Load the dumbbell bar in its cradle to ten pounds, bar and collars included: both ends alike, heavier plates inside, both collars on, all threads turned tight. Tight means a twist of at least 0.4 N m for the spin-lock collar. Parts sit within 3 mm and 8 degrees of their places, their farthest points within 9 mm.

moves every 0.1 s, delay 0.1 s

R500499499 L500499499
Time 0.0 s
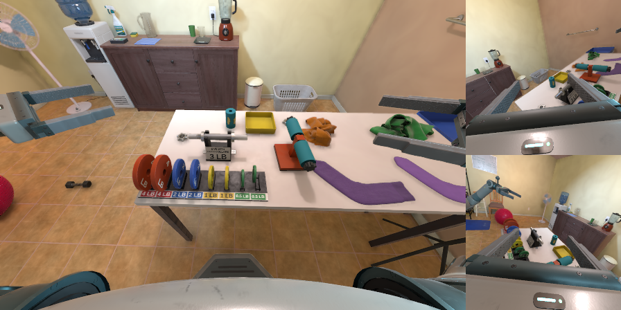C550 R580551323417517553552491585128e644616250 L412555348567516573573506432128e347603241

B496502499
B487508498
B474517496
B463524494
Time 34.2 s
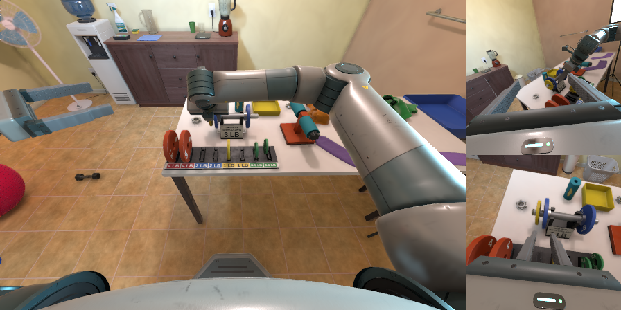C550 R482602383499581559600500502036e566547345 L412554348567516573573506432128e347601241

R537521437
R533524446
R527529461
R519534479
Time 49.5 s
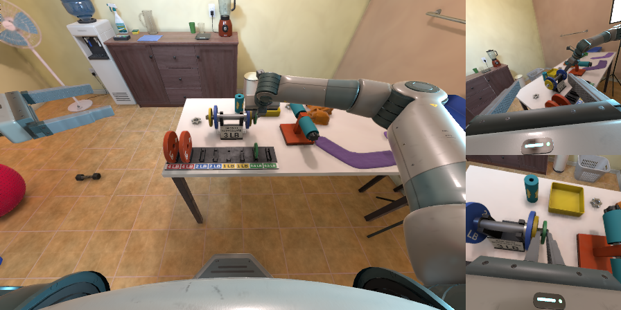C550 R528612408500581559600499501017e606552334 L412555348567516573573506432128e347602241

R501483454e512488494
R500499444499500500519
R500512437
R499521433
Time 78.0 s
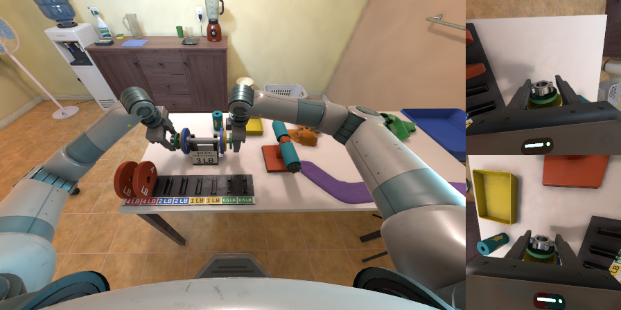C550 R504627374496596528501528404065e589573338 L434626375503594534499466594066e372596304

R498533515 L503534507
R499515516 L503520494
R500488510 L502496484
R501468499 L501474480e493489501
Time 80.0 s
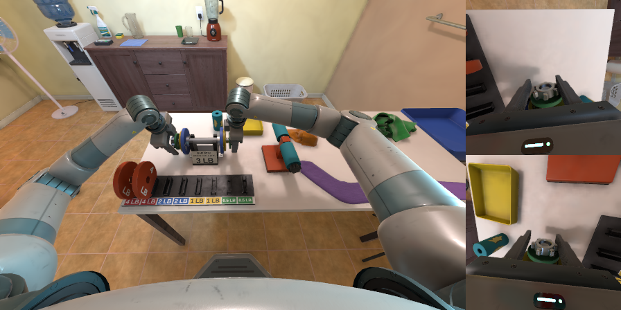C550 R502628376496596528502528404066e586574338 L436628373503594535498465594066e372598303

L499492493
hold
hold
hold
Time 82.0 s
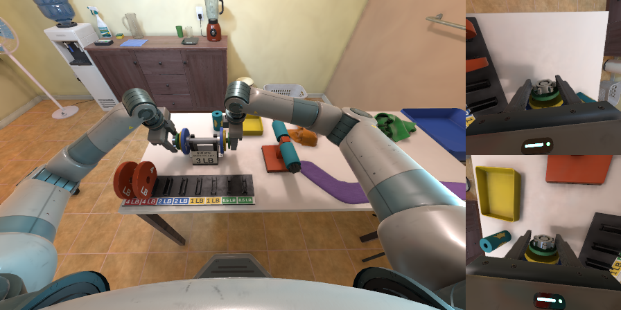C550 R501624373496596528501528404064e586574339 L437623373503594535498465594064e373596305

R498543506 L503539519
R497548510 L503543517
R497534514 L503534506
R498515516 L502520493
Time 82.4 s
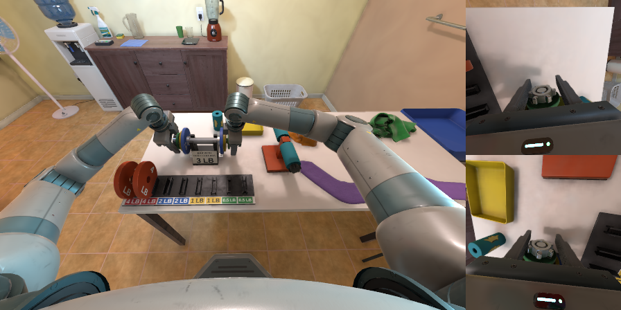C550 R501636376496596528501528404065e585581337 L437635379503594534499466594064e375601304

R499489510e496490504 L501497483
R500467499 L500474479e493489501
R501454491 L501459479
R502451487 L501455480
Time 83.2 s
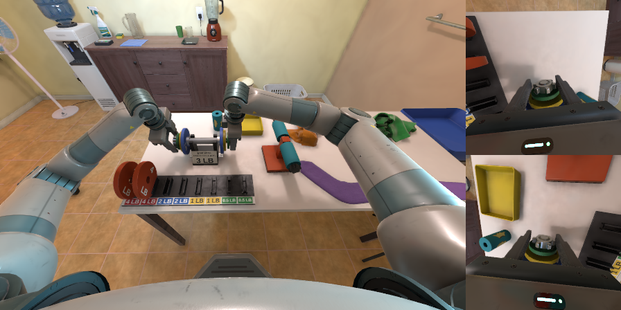C550 R500624373496596528501528404065e585574339 L437623373503594534498466594064e373596306

R497544506 L503539519
R497547511 L503543516
R497535514 L503534506
R498514516 L502520492
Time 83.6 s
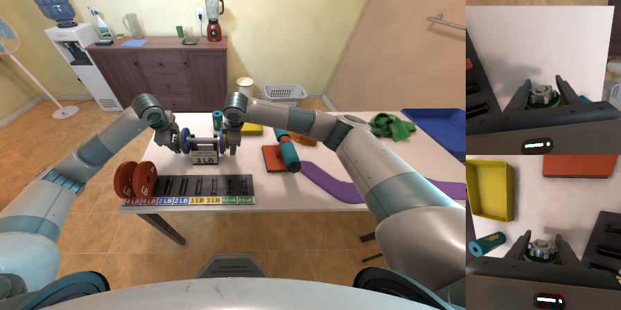C550 R500634375496596528501528404065e585580338 L438633378503594534499466594065e375599305

R500489510 L502496484
R501468500 L501474480
R501454491 L501459479
R502451488e500473507 L501455480
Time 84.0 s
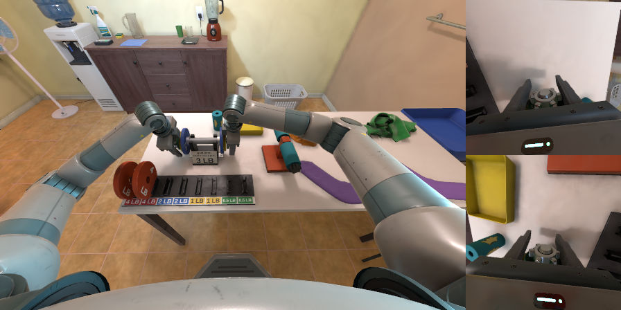C550 R499635378496596527502527404066e583580337 L438635375503594535498465594066e374601302

R502464483 L500463491
R503483482 L500477503
R501509487 L501501514
R499530498 L502523518
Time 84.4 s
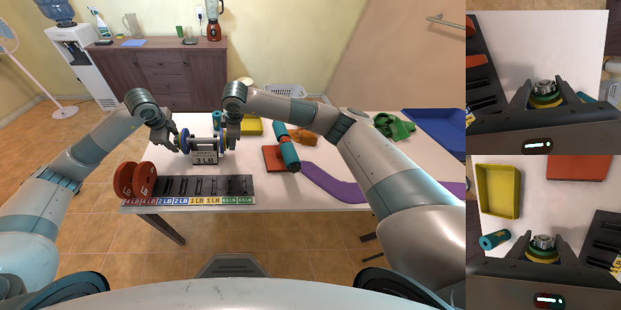C550 R499623373496596528502528404065e584574339 L438623373503594535498465594064e374596307

R498544506 L503539519e506513497
R497548510 L503543517
R497534514 L503535506
R498515516 L502520493
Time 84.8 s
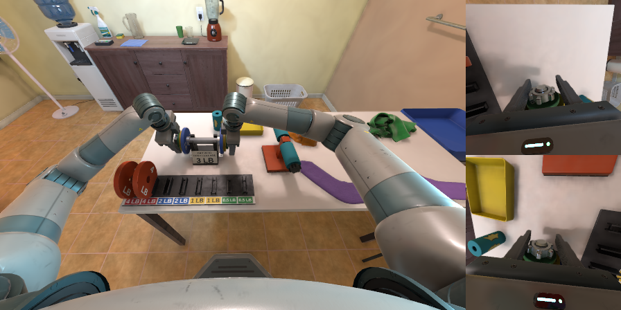C550 R499635376496596528501528404065e583581338 L439634378503594534499466594065e375600305

R500489510 L502497483
R502468500 L501474480
R502454491 L501459479
R504451488 L500455479
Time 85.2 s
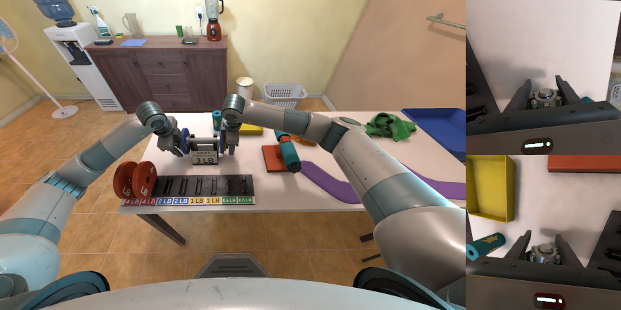C550 R498635378496596527502527404066e583580338 L439635375503594535498465594066e375601303

R504460492 L500466482
L499480488
hold
hold
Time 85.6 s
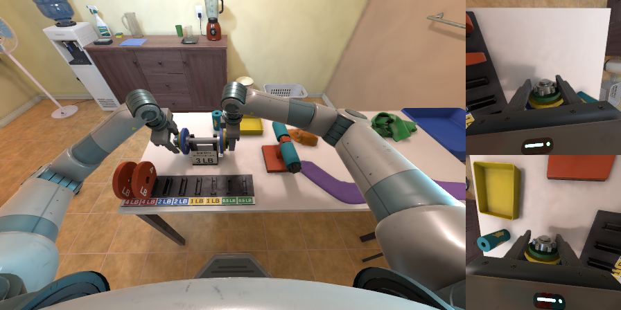C550 R499624374497596528502528404066e583574338 L439624371502594534498466594066e374596305

hold
hold
R500498497494501501500 L501499499502501500500
R499502493487501501500 L501500504505501500500
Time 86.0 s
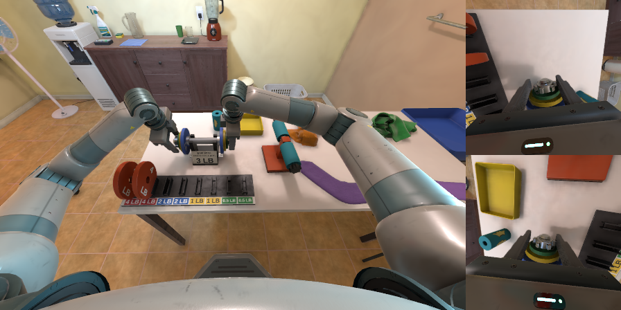C550 R499623374497596527502527404066e583574339 L439623371503594535498465594066e373596305

R499502491482501500500 L501500505507501500500
R500503492480500500500 L501499504509500500500
R500502494479500500500 L500499503509500500500
R501500495479500500500 L501498502509500500500
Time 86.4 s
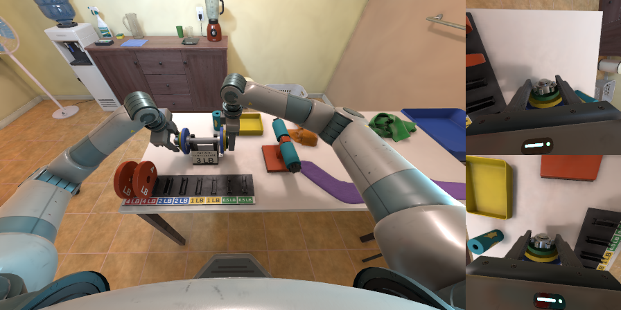C550 R499624373497599511502512401064e580574340 L439624373503591541499459591064e373597304

R501499495479500500500e483489505 L501498501509500501500
R500498495480500500500e484485505 L501498500509500501500
R501498496486500500500e489486504 L501498500
hold
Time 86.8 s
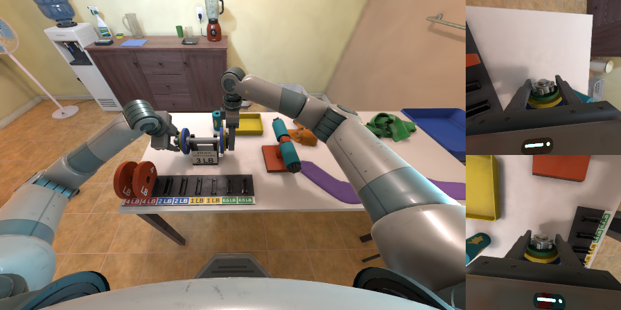C550 R499625372497599488502488401064e575572341 L439624374502587550499450587064e371599301

hold
R501499499499500501460 L501499499501500500460
R501499499500500500460 L501499499500500500460
R501498498500500500460 L501499499500500500460
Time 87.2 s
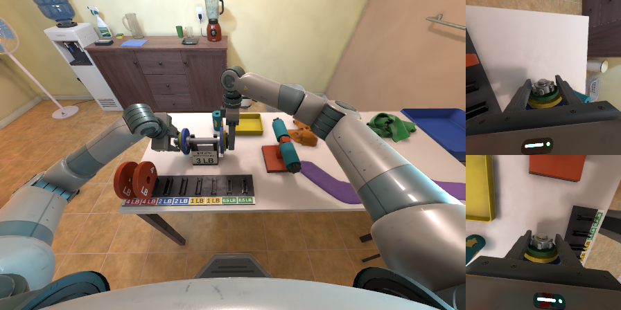C550 R499625371497598481502481402057e574570342 L439624374502585552499448585064e370600300

R501498499500500500490
R501498499500500500490
R501498499500500500490 L501498499500500500460
L501498499500500500490
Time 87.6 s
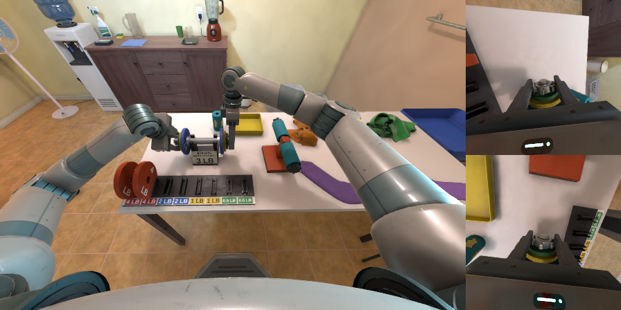C550 R499625371497598480502480402057e574570342 L439624374502585552499448585057e370600300

L501498499500500500490
R501498499500500500500 L501498499501500500490
R501498498495500500500e494493502 L501498499506500500500
R501498497490500500500e490488503 L501497500511500500500
R501498496485500500500e482484505 L501497501516500500500
R501499496482500500500e478485504 L501497501518500500500
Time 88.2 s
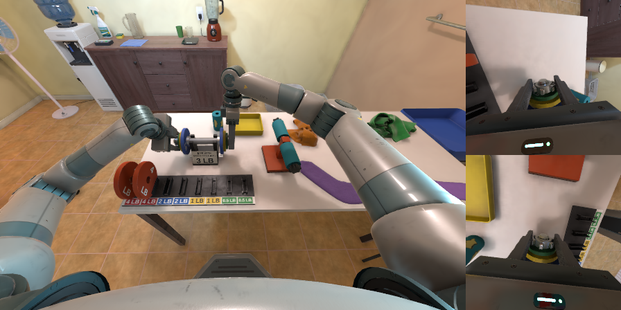C550 R499624371497597475502475403057e572567343 L439624374502582557499443582057e369601297

R501498495482500500500e475487504 L501496501518500500500
R501498496484500500500e474487504 L501496500517500500500
R501497497488500500500 L501496500513500500500
hold
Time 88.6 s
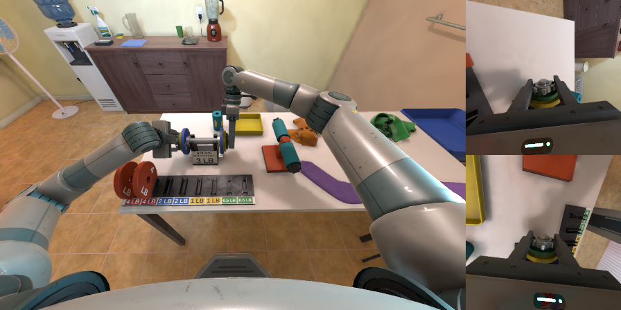C550 R499624370497592460502461408055e567562344 L439623375502573569499431573055e367604292

R501498497
hold
hold
hold
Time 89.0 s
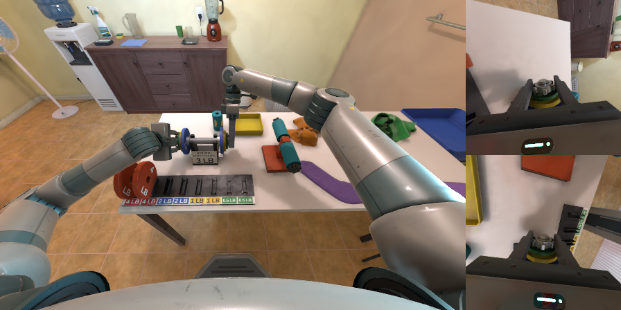C550 R499624370497591458502458409055e566562344 L439623375502570571499429570056e366604291

R501498497495501500515 L501497500505500500514
hold
hold
L501499499
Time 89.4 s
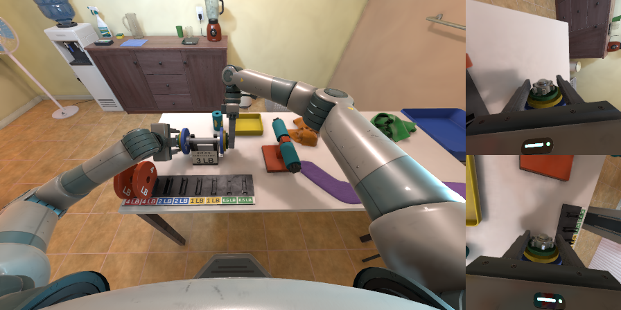C550 R499624370497589455501455410070e566562344 L439623375502568573499427568070e366605291

hold
hold
R502494501 L497498498
R503486505e493485502 L491497496
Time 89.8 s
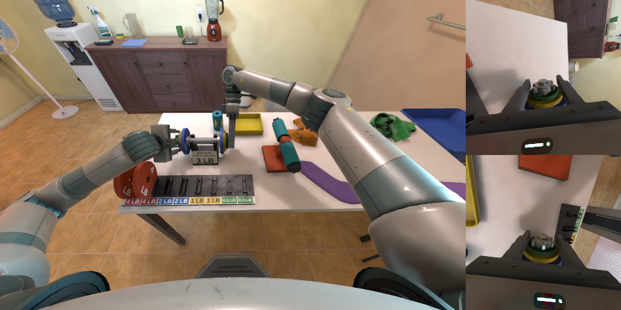C550 R499624370496589454501454411070e565562344 L439623375502567574499426567070e366605290

R506475510e491471504 L483494494
R508464515e488461502 L476491493e478482484
R512454514500500500540e492455501 L472485493498500500540e476476486
R515445509e500451499 L471476493495500500500
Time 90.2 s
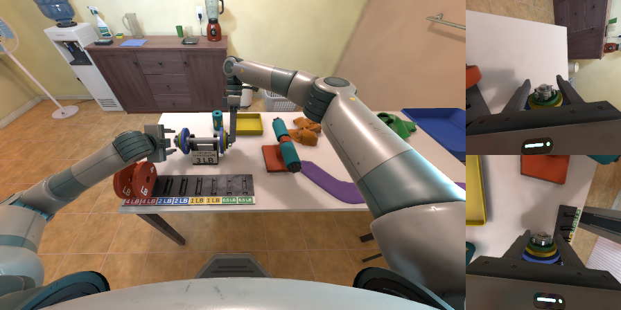C550 R500616374497589454501454411070e563555344 L433621373502567574499426567070e362603286

R519442502e508449497 L473465495491501500500
R521441496e514451495 L477454498487500500500
R520447493e513455494 L481449499485500500500
R517456492e510462494 L484449500485500500500
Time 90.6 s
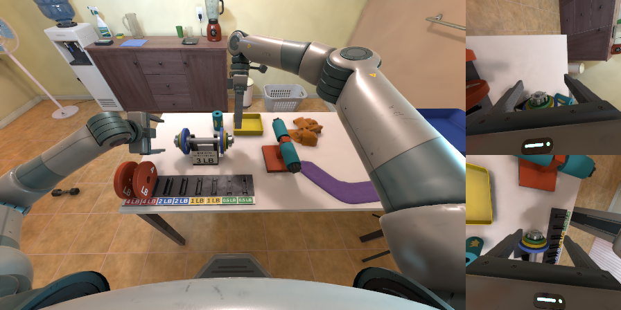C550 R506598375497589454501454411110e566539344 L425611372502574567499433574110e355592286

R512469493e507475495 L487455499486500500500
R507482495 L489462499489500500500
L493473499492500500500
L496484499
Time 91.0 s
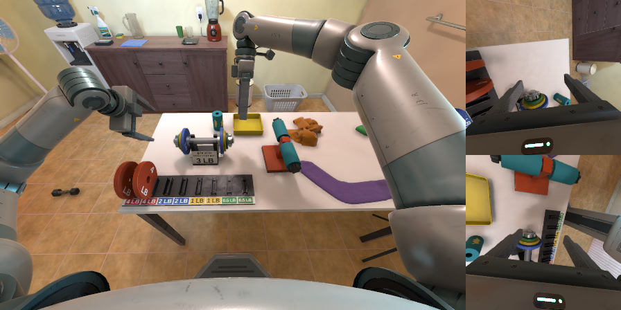C550 R509589373497589454501454411110e570528342 L420597373502583555498445583110e356581294

L499492499
hold
L501498499
hold
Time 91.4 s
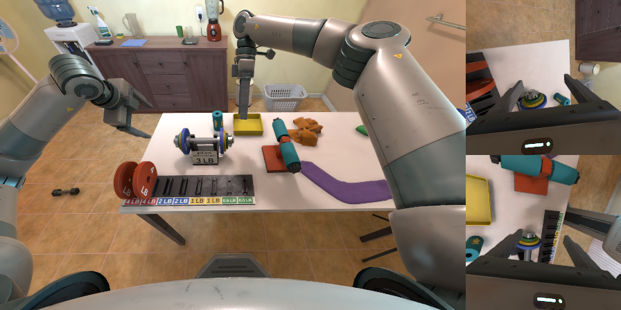C550 R509589373497589454501454411110e570528342 L419594372502585553499447585110e356578296

hold
hold
hold
L502499499
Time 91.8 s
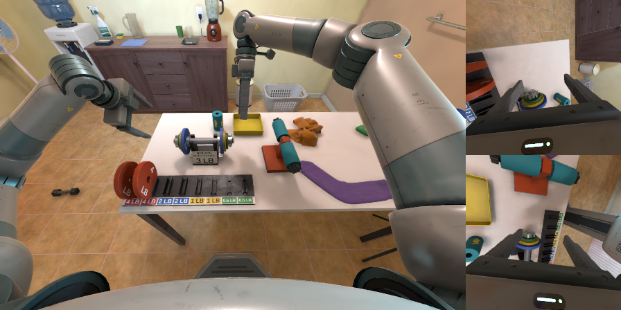C550 R509589373497588454501454411110e570528342 L419594373502585553499447585110e356578296

R502499499
hold
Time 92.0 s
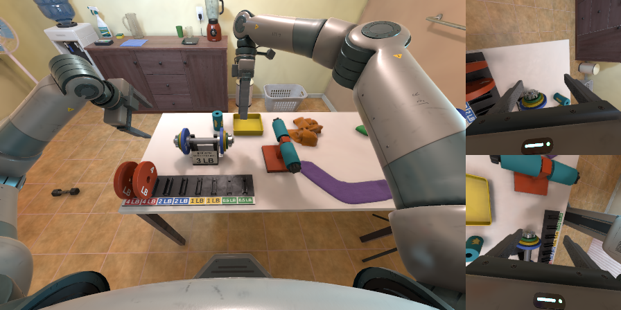C550 R509589373497588454501454411110e570528342 L419594373502585553499447585110e356578296

hold
hold
hold
L501499499
done
